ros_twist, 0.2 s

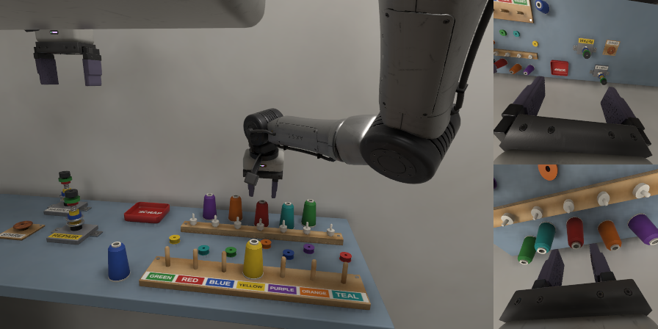R 562 -87 107, 25 2 -97, -8 100 0, 45. L 405 302 368, 0 0 -100, 0 100 0, 94. Base. Camera -161 -187 378, 94 19 -27, 20 -98 2

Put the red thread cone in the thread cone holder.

right_twist: {linear: {x: 0.034, y: 0.001, z: -0.042}, angular: {x: 0.00, y: 0.00, z: 0.00}}
right_gripper: {position: 0.045}
left_twist: {linear: {x: 0.000, y: 0.000, z: 0.000}, angular: {x: 0.00, y: 0.00, z: 0.00}}
left_gripper: {position: 0.094}
cmd_vel: {linear: {x: 0.000, y: 0.000}, angular: {z: 0.00}}
